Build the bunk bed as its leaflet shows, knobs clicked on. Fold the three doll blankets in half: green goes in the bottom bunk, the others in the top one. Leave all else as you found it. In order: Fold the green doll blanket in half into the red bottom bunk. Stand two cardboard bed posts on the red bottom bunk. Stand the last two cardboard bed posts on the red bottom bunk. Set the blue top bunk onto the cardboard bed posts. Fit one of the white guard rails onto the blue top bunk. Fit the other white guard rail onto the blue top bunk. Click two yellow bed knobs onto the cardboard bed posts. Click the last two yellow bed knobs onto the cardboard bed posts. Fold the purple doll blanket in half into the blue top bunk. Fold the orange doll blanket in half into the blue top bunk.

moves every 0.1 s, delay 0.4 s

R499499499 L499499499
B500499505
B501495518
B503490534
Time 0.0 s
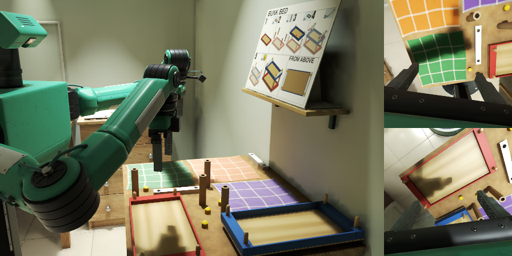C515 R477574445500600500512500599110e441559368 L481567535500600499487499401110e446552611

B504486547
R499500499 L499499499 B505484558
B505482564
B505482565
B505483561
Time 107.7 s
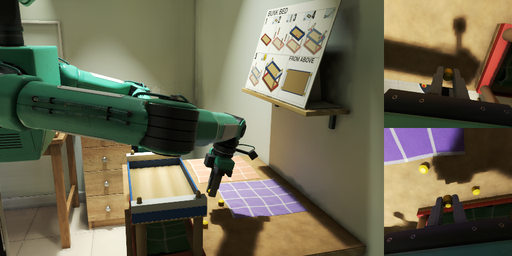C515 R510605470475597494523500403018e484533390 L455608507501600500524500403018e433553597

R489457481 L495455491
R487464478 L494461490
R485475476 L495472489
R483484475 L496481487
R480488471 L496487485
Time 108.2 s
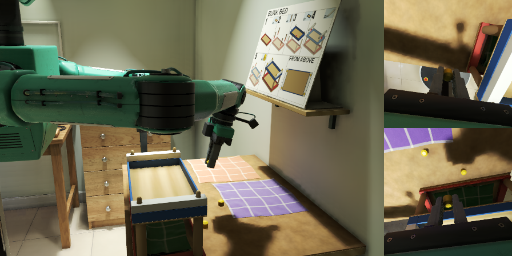C515 R507580464475597494523500403018e482521382 L454583504500600499524499403018e438539595

R477491467 L496489483
R475492463e480496466 L496491481
R473493461 L497493480
R471495461 L497494481
R472496461 L497495483
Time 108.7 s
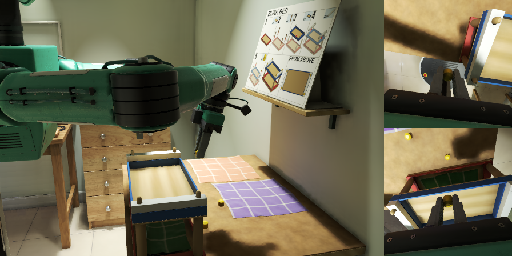C515 R498571449475597494523500403018e475518365 L452572496500600500523500403018e444533587

R473497463 L497498486
R473499465 L497499488
R474500465 L497500490
R474501466 L497500491
R476502469 L497501492
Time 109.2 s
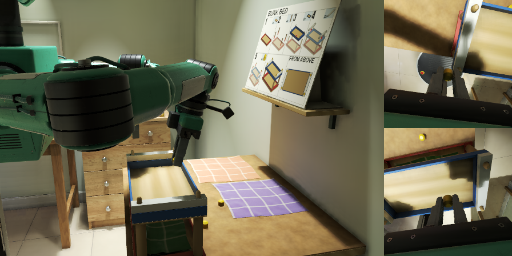C515 R483569426475597495523501403018e459518344 L451569486500600500523500403018e449532577

R479503472 L497502493
R483503478 L498502496
R487502485 L499501498
R493500493
hold
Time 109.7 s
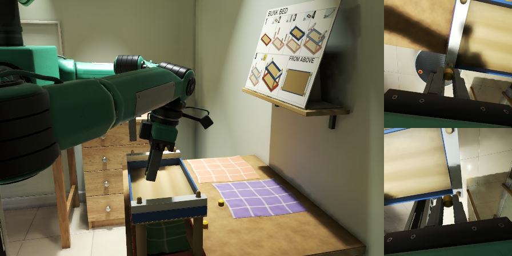C515 R470571408475597495523501403018e441521328 L450570480500600500523500403018e452532572

hold
hold
hold
L498499500
R498499502
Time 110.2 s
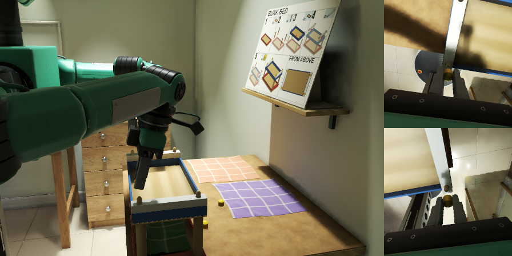C515 R467572403475597494523500403018e436522325 L450571480500600500523500403018e452532571

L498499501
hold
hold
hold
L499501501500500499500
R499501501 L499504500
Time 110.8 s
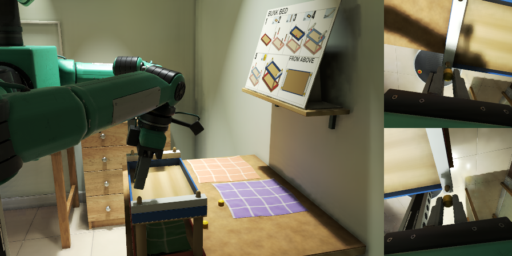C515 R467572404475597494523500403018e436522325 L450571479500600500523500403018e452532571

R499503501 L498506500
R499505500 L498507500
R499506500 L499508501
R499506501 L499508501
R498505501 L499507501
R498504501 L499504501
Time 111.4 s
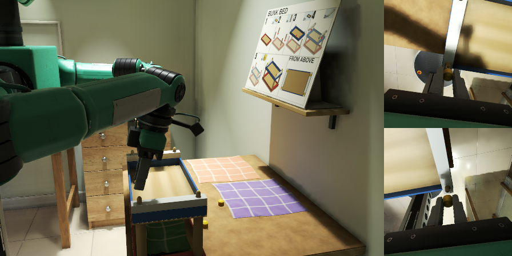C515 R467573404475597494523500403018e436523325 L449573479501600500523500403018e452533571

R499502501 L499502500
hold
L499499501
hold
hold
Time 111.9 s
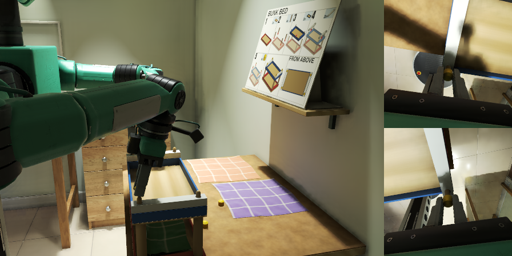C515 R467576404475597494523500403018e436524325 L450577479500600500523500403018e451536571

hold
L498500501
R499501501 L498501501
R498502501 L499502500500499500500
R498502500 L499503500
R499502500 L498503501
R499502501 L498502501
R498502501 L499502501
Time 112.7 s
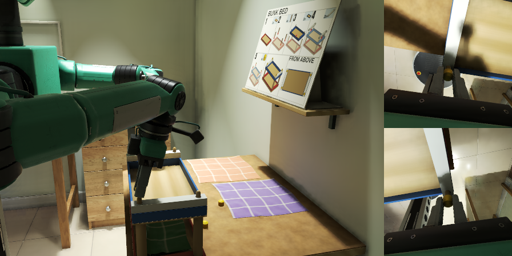C515 R467577404475597494523500403018e436524325 L450577479501600500524500403018e451536571

R498502501e501498501 L499502501
R499502501e501497500 L499503501
R499502501 L498503501
R499503501 L498502501
R499503500 L499502500
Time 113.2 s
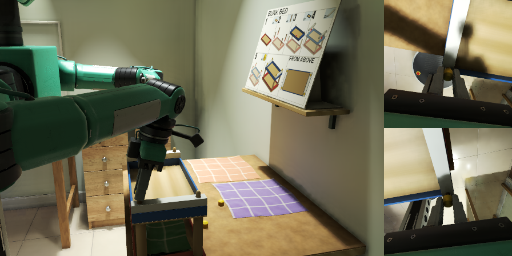C515 R467579404475597494523500403018e436524325 L450579479501600500524500403018e451537571

R499502500 L499503500
R499502501 L499503501
R499503501 L498503501
R499503500 L498504501
R499505500 L499506501
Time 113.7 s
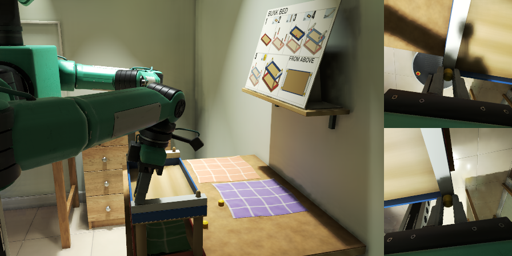C515 R467580404475597494523501403018e436524325 L450581479500600500524500403018e451538571

R499506500 L499507501
R499507500 L499508501
hold
hold
hold
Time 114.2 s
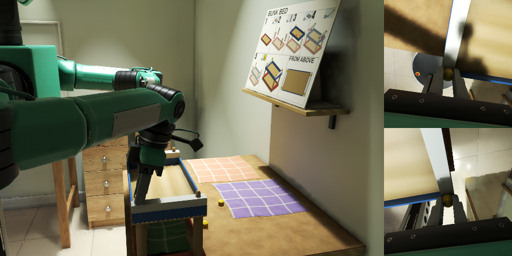C515 R467581404475597494523500403018e436524326 L450581479501600500524499403018e451538571

R499504500 L498504501
R499501500 L498502501
R499499500 L498500501
R498498501 L498498501
R498497501499500499500 L498497501
R498496501 L498497501
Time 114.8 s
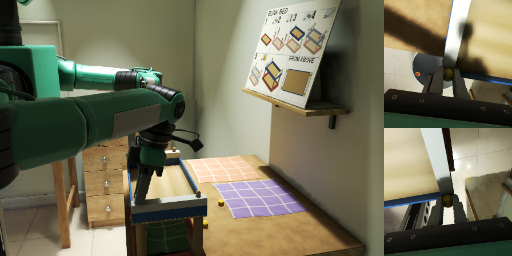C515 R467581404475597494523501403018e436524326 L450581479501600500524499403018e451538571

hold
L499498501
hold
hold
hold
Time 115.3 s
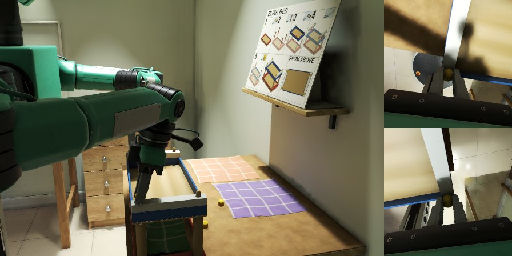C515 R467580404475597494523500403018e436524326 L450581479500600500524500403018e451538571

R499499500 L499500501
R499500500 L499501501
R499501500 L498501501
R499501501 L498501501
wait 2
R499500500
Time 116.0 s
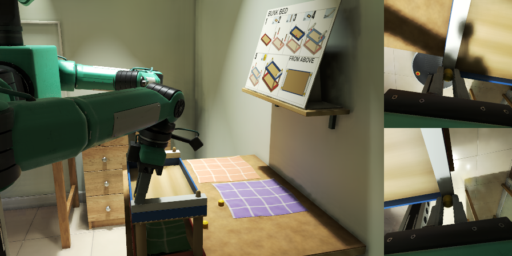C515 R467581404475597494523500403018e436524325 L450581479501600500524499403018e451538571

hold
hold
R499500500500500500516 L499500501500500500516
hold
R498499501
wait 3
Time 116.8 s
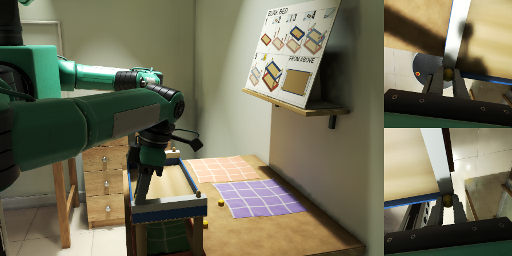C515 R467581404475597494523500403034e435524325 L450581479501600500524499403030e451538571

hold
hold
R500490501 L499490501e501492499
R501482501500500500503 L499482501500500500503e502485498
R503480502 L499481500e502487497
R505482503 L503483501e501491498
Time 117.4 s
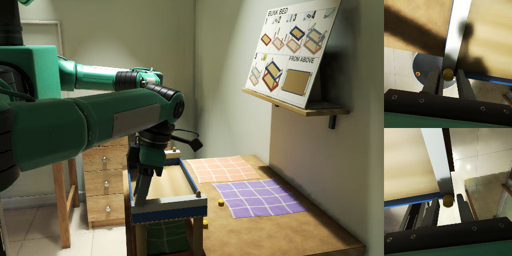C515 R467581404475597494523500403034e436524325 L450581479501600500524500403034e451538571

R511488506 L514487504
R517493509 L525492506500501501500
R522495512e522492515 L536495507500501502500
R524496514e524493517 L544496508500500502500
R525497515e523496516 L548497509500500502500
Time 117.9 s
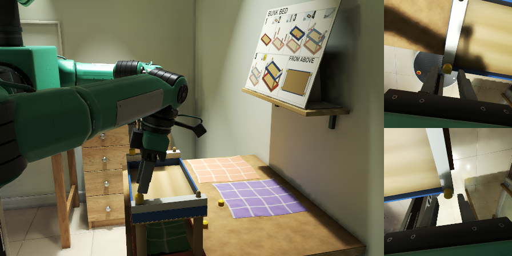C515 R470572405475597494523500403037e438522327 L453572480501600500524500403037e452532572

R525498515 L548498509500501502500
R523499514 L545499507499500502500
R521500514 L542501504499500502500
R521500513 L542505502500500502500
R522500513500500500503 L544508500500500502503
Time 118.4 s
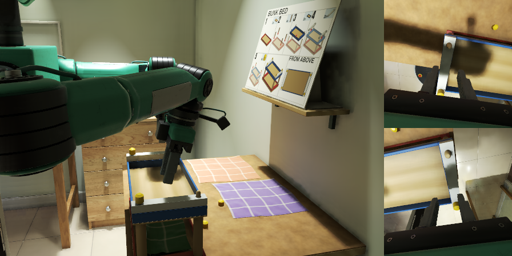C515 R484570413475597494523500403037e450519335 L477571484495600500523501403037e452531572

R522501513 L545511498499500502500
R521502513 L543514497499500502500
R519502513 L538517497499499502500
R517503513 L532518496
R516503513e513498516 L522520497500500500500
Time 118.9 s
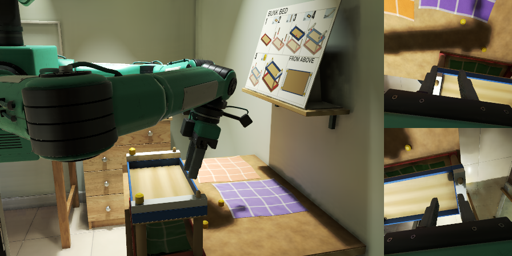C515 R497571420474596494523500403040e460519345 L502574485489599498523500403040e455532562

R515503513 L513521497e502506482
R513504512 L506525498e501509488
R511507512 L503529498e500513490
R511509511 L502535499
R510510511 L501539499
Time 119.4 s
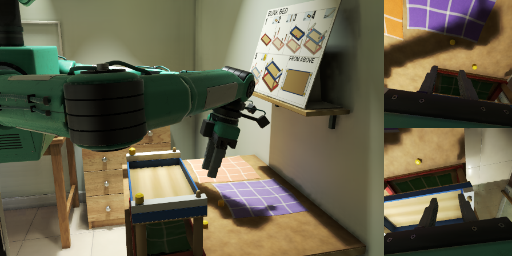C515 R508573427474597494523500403040e467518354 L518585483486599497524500403040e457535549

R508511510 L500540499
R506510509 L500536500
R503508507 L499529500
R501505505 L498521501
R500502503 L498510501
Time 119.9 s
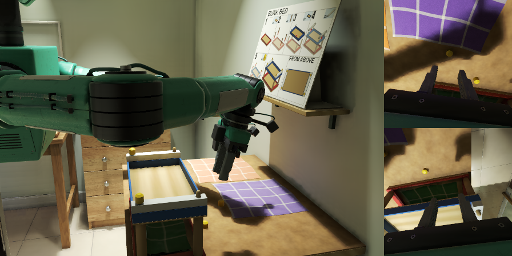C515 R514579433474597494523500403040e472521361 L520605482486599497524500403040e456545545

hold
hold
hold
hold
L499502500499500500500
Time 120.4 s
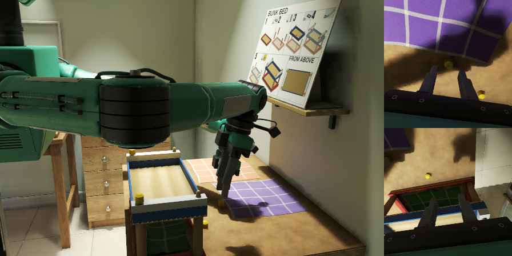C515 R515582435475597494523500403040e474522363 L520615482487599497524500403040e455550543

L499506500
L499510500
L499513501500500500496
L498514501e499505493
L498514500e498505493
L499510501e499505493
L499507501e499504493
